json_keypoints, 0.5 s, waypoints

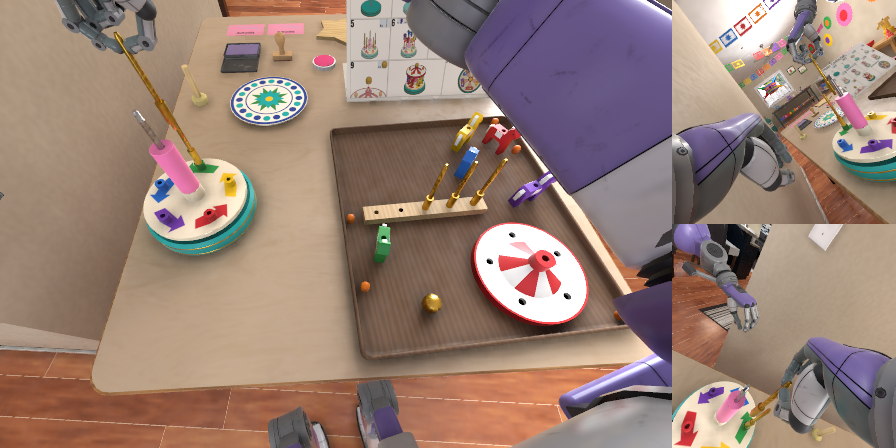R 595 115 1023, 3 8 -100, 34 94 8, 0, tips 18 35 106, 19 54 108, 6 45 64, -10 42 57. L 518 362 910, 43 -24 -87, -76 42 -50, 10, tips 15 -34 125, 21 -60 126, 4 -59 125, -12 -60 122. Base. Head -18 59. Camera 174 -21 1207, 48 -16 -86, -31 -95 0
{"right": {"points": [591.3, 105.2, 1142.3, 591.1, 105.2, 1021.8, 597.9, 123.9, 1023.5], "thumb": [17.6, 35.1, 106.0], "index": [19.3, 53.6, 107.9], "middle": [6.5, 44.8, 63.7], "ring": [-9.8, 42.3, 56.6]}, "left": {"points": [466.3, 391.2, 1013.6, 507.0, 368.4, 902.1, 529.8, 355.6, 917.1], "thumb": [14.7, -34.2, 124.5], "index": [21.0, -59.5, 125.7], "middle": [4.1, -59.3, 125.0], "ring": [-12.4, -60.3, 121.7]}, "base": [0.0, 0.0, 0.000], "head": [-0.318, 1.036]}

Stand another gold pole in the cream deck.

{"right": {"points": [593.9, 181.3, 1065.8, 594.3, 181.8, 945.4, 601.1, 200.5, 947.2], "thumb": [18.4, 39.2, 104.2], "index": [19.5, 49.6, 106.7], "middle": [6.5, 44.9, 63.7], "ring": [-9.8, 43.0, 56.6]}, "left": {"points": [467.1, 391.6, 1013.4, 507.0, 368.6, 901.5, 530.1, 355.6, 916.6], "thumb": [14.6, -33.9, 124.3], "index": [21.0, -59.7, 125.7], "middle": [4.1, -59.6, 125.0], "ring": [-12.5, -60.7, 121.8]}, "base": [-0.5, -0.2, -0.001]}
